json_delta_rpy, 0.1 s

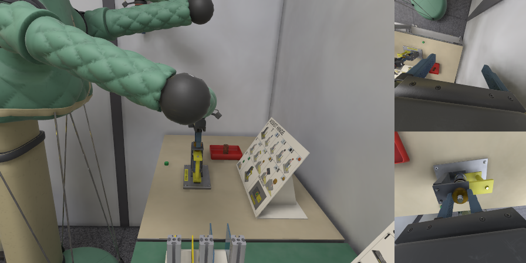R 624 81 171, 0 0 -100, 12 -99 0, 33. L 302 578 640, 0 0 -100, 0 100 0, 110. Base. Camera 586 -992 602, 3 94 -33, 100 -2 3

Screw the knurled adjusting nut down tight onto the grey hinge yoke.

{"right": {"position": {"x": 0.1, "y": -0.2, "z": -0.3}, "rotation": {"roll": 0.0, "pitch": 0.0, "yaw": -11.8}, "grip": 0.01}}
